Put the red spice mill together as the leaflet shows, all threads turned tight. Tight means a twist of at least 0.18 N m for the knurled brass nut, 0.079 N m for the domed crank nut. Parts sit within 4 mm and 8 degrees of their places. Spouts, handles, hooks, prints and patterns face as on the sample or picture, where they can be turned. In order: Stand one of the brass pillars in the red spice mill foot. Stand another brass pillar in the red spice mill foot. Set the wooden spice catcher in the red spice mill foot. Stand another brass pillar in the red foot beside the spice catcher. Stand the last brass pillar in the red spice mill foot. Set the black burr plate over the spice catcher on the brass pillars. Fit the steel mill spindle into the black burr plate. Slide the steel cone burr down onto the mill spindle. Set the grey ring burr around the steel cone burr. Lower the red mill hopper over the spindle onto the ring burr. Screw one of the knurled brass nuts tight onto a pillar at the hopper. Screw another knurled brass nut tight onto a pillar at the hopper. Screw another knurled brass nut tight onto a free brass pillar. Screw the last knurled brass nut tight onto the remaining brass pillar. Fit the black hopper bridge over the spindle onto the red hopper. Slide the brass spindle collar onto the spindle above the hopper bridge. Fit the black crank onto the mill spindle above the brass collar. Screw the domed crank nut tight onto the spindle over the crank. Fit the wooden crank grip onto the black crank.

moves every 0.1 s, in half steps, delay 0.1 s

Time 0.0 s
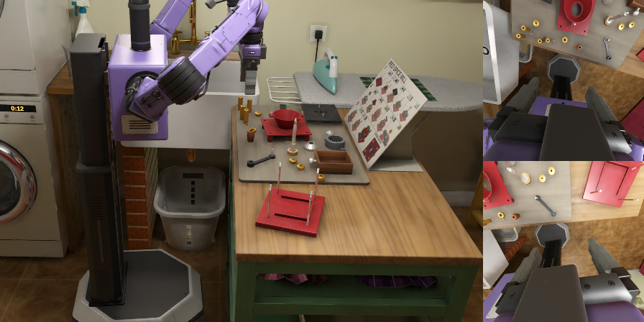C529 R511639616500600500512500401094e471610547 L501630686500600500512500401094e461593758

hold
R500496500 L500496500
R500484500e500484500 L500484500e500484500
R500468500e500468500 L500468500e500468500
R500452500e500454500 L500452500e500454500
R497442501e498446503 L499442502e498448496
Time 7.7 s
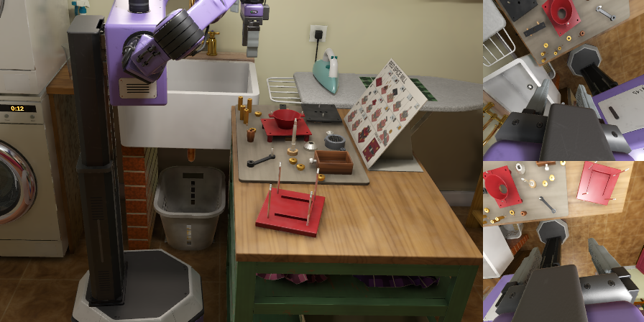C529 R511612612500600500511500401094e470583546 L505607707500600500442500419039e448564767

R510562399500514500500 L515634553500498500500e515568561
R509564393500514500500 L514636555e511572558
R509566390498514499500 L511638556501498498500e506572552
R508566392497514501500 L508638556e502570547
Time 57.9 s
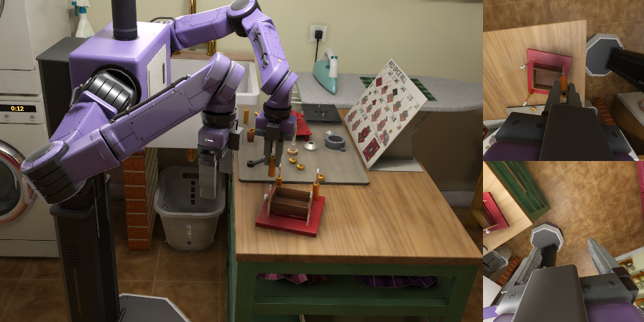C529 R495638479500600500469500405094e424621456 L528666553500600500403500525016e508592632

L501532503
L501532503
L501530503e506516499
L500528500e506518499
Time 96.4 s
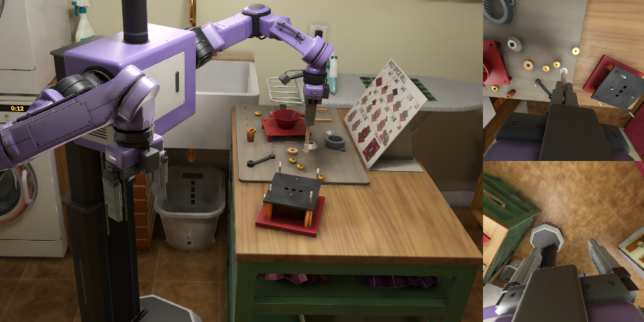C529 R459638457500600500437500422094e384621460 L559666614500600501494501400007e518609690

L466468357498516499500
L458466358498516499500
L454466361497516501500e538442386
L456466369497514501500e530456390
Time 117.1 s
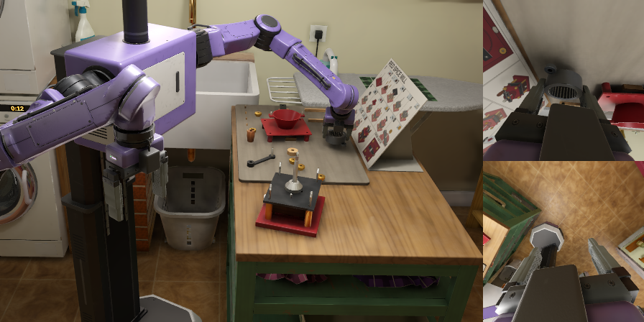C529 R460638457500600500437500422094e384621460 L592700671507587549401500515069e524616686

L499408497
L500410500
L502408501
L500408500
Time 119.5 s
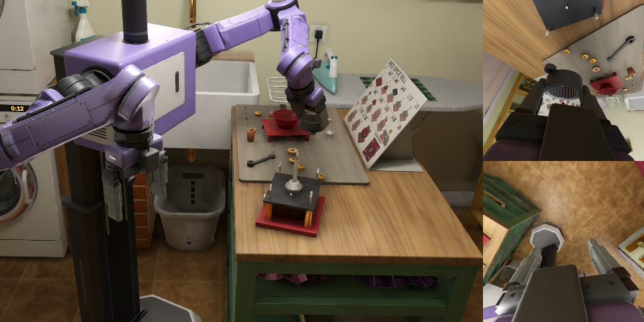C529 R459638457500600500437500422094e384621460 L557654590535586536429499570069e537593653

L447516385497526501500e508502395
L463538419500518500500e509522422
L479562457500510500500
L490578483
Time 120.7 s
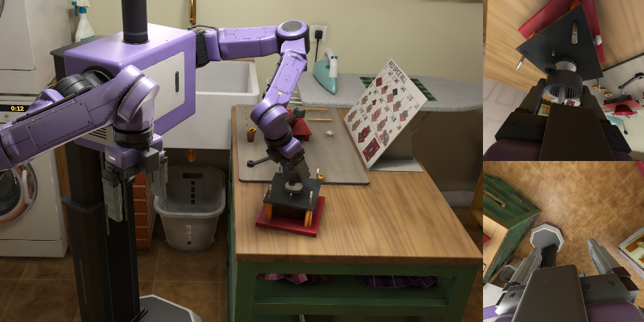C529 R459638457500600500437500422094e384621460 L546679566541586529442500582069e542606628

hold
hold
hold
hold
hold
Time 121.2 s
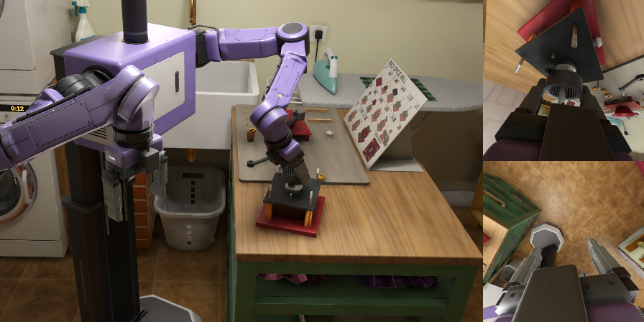C529 R459638457500600500437500422094e384621460 L546680566541586529442500582069e542607628

L500498500
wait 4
L500506500500502500500
L500516500
L502522501
L501522498499502502500
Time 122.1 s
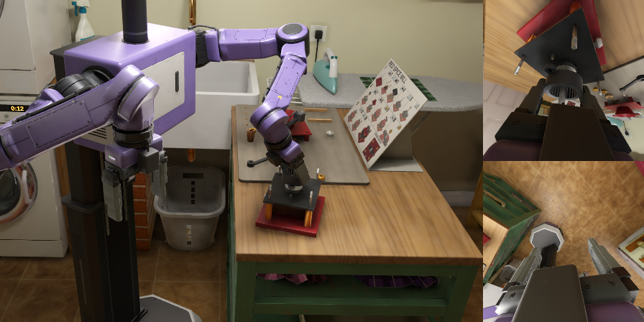C529 R459638457500600500437500422094e384621460 L546682566541586529443500582069e543608628

L500520500
L500516500
L500514500
L498514499
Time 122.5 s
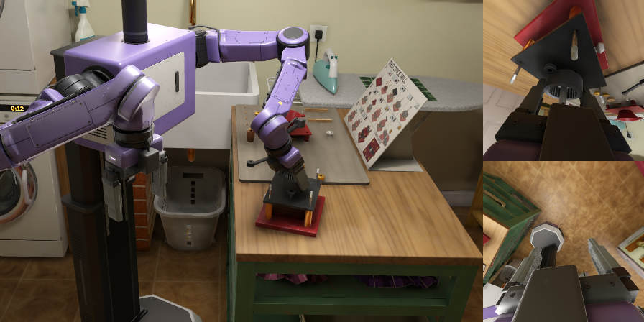C529 R459638457500600500437500422094e384621460 L547686566541587528444499583069e543611628

L498516499
L499514502
L499508502
hold
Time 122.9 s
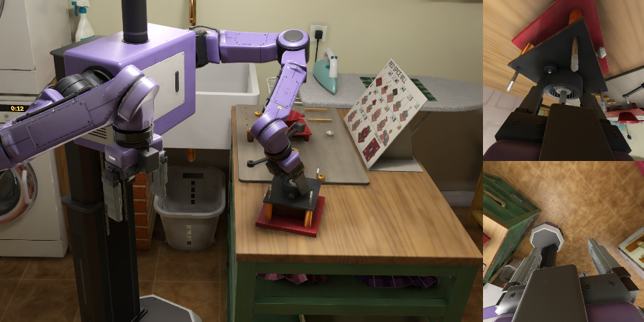C529 R459638457500600500437500422094e384621460 L547689566541587528444499583069e543612627

hold
hold
L500504500502500501516
hold
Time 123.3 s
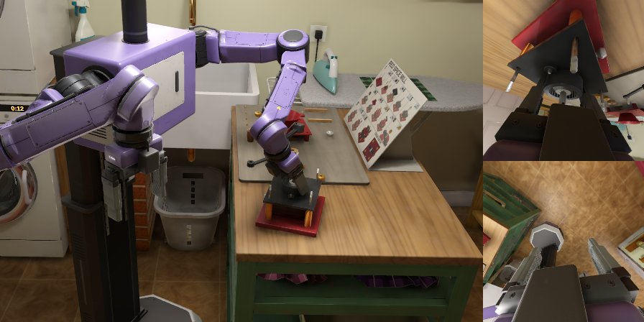C529 R459638457500600500437500422094e384621460 L547689566541587528444500583069e543612627

hold
hold
L499490502
L499474502
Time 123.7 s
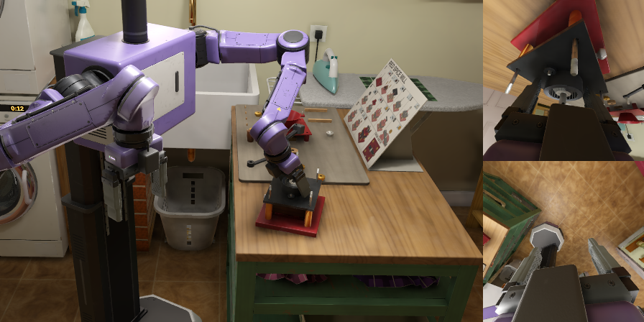C529 R459638457500600500437500422094e384621460 L547690566541587529444499583085e543613626

L500448500e498468511
L500422500e496454514
L500402500e493444514
L500394500e490436515
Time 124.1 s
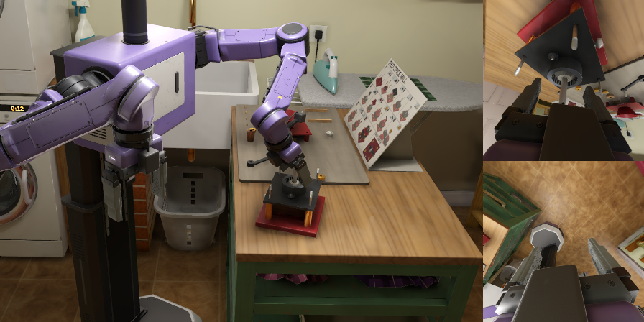C529 R459638457500600500437500422094e385622460 L547679566541587528444500583085e542608628

L501396503e488438518
L503400507e485442519
L511428534500498507500
L526472576502496516500
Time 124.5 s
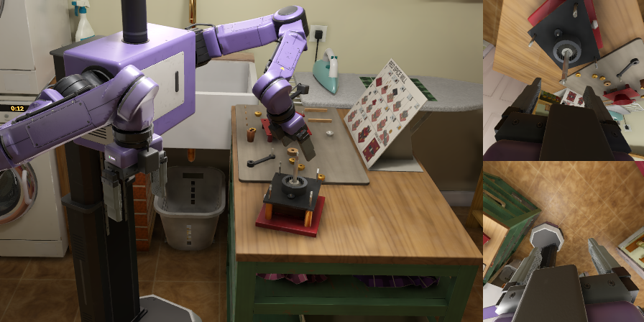C529 R459638457500600500437500422094e384621460 L547660567541587528444500583085e540596631

L540512616502492523500e499528620
L547532638502492526500e492546637
L548536643502492526500e481552636
L546536644503494524500e468552626
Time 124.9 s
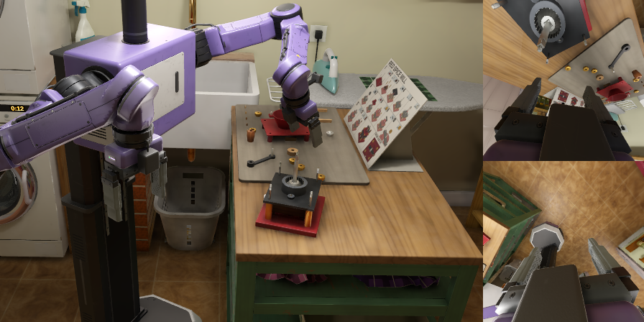C529 R459638457500600500437500422094e384621460 L554662587527592530441491581085e539599651

L542534642503494524500e458550616
L541534643503494524500e449546608
L534532646503494524500e443540596
L525532649504494522500
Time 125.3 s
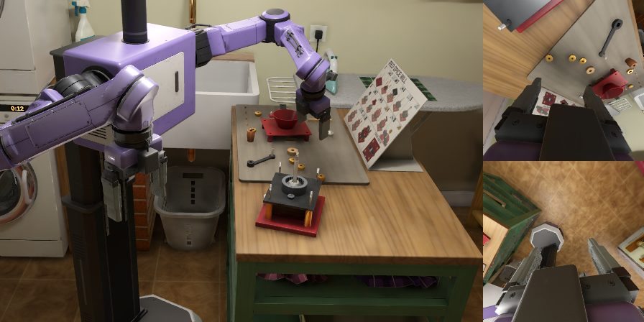C529 R459638457500600500437500422094e384621460 L562668613511594532441481578085e532608674

L512532650503494521500
L502532651502494523500
L492532651503492524500
L485532651503494524500
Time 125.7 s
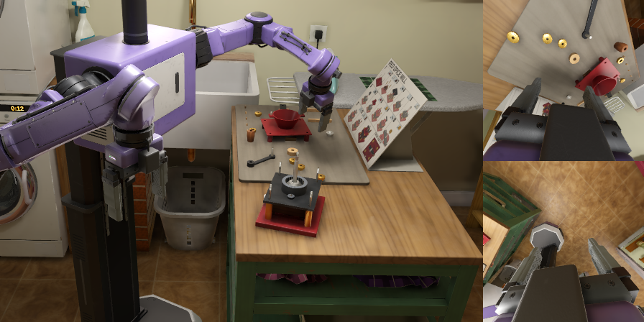C529 R459638457500600500437500422094e385622460 L564674641497595532441472576085e519615690

L479534650503494524500
L472534650502494526500e431522542
L472538631503494524500e444512530
L477544595503496517500
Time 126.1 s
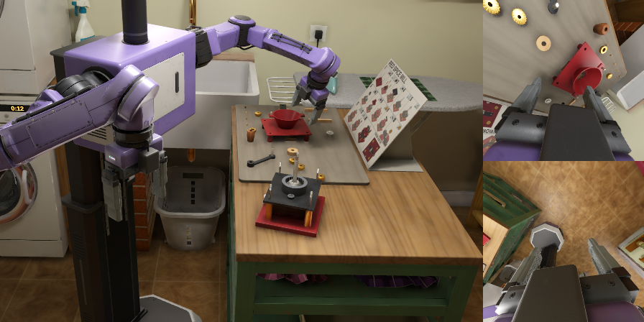C529 R459638457500600500437500422094e385621460 L560680668480593532443462573085e505621700

L488542554503498509500
L496530524
L500516507
hold
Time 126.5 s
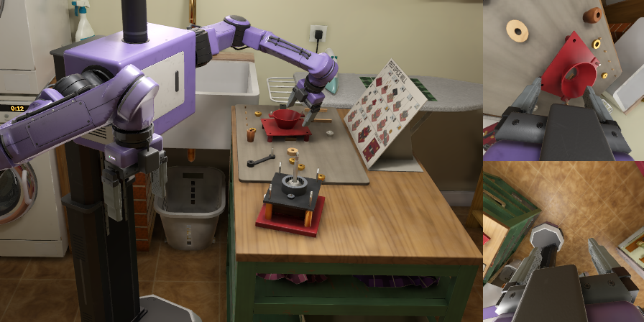C529 R459638457500600500437500422094e384621460 L558687678474591533445458572085e501622702

hold
hold
hold
hold
L498508503500498500460
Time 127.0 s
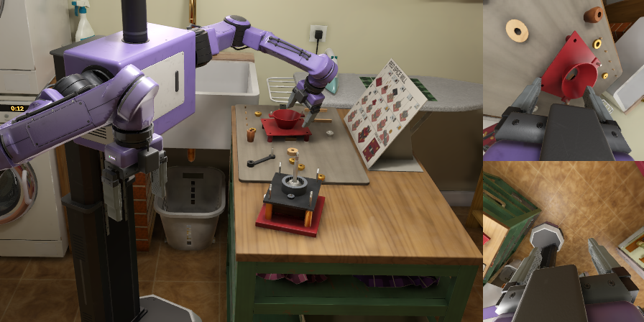C529 R459638457500600500437500422094e384621460 L558687678474591533445458572085e501622702

L496520507500498500460
L491536513500498500460
L489544517500500500473
L487540515
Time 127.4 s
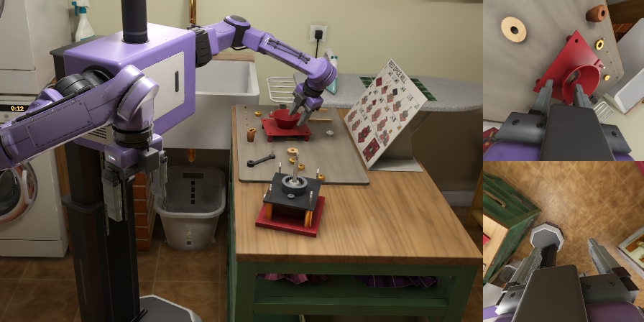C529 R459638457500600500437500422094e384621460 L557691679474591533444458571028e501622702

L491530511
L494516506
hold
hold
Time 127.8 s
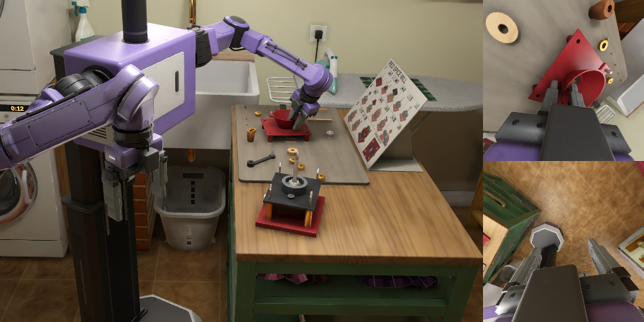C529 R459638457500600500437500422094e384621460 L555696681474591533444458572024e499622703

hold
L500500500498500499476
hold
hold
hold
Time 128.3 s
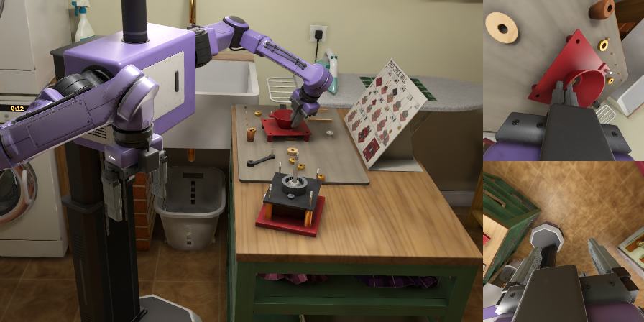C529 R459638457500600500437500422094e384621460 L555696681474591533444458572006e499622703

L500490500
L500474500
L500450500
L500424500
L499408497
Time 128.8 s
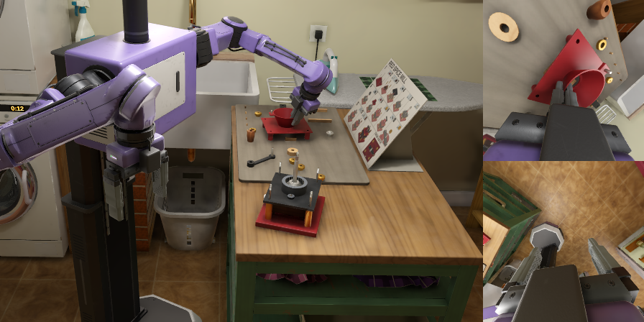C529 R460638457500600500437500422094e384621460 L555693682475591532444460572006e497623703

L501396496
L504400491504500501500
L511410483503496499500
L521424466502490501500
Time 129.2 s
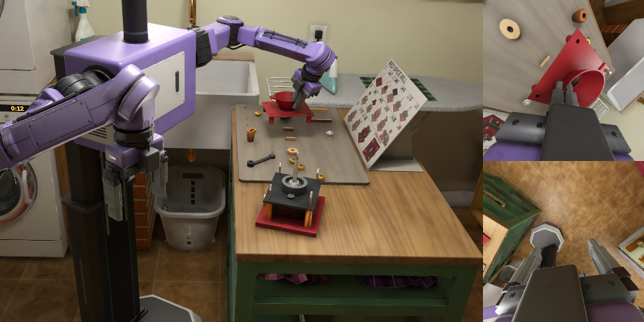C529 R459638457500600500437500422094e384621460 L555677681474591532444459572006e496622704

L531438444502482501500
L543454418502476501500
L552466398503470499500
L551474385503468499500
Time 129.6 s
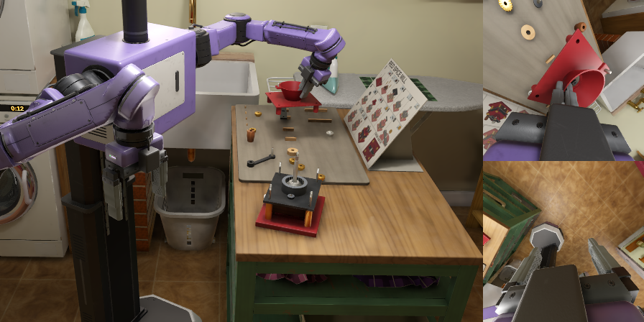C529 R459638457500600500437500422094e384621460 L560665672471591529436459565006e504618700

L544478380503468502500
L533480375503468502500e580472428
L523478373502468501500e567464432
L514476372503468499500e561464430
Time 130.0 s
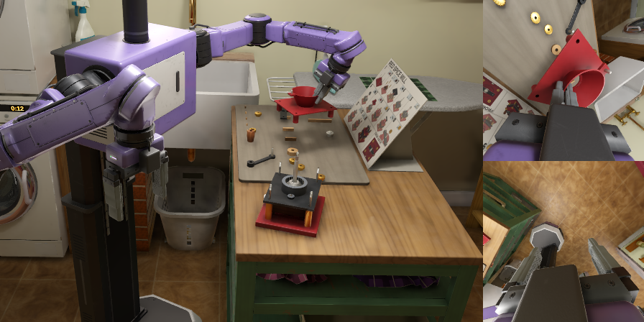C529 R460638457500600500437500422094e384621460 L569662651465591522424458550006e520615689

L507476372502470501500e555468429
L498478371501470503500e547468430
L488478371501468503500e539472435
L475476372502468501500e533478440
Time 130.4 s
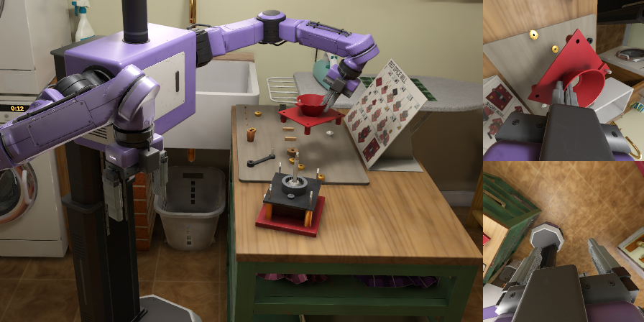C529 R460638457500600500437500422094e384621460 L571659628462591515415459534006e530610677

L462476373502468501500e528480444
L453476377501468503500
L449474379501466503500
L446474379501466503500
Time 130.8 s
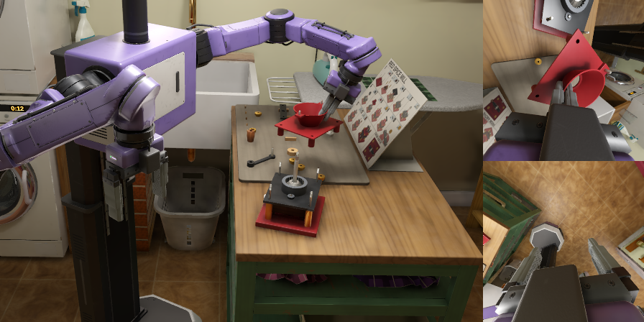C529 R460638457500600500437500422094e384621460 L565656604460591506410459514006e535606667

L446472379501464503500e516486451
L444474383499464504500e516486448
L447474389499464504500
L454478404499468504500
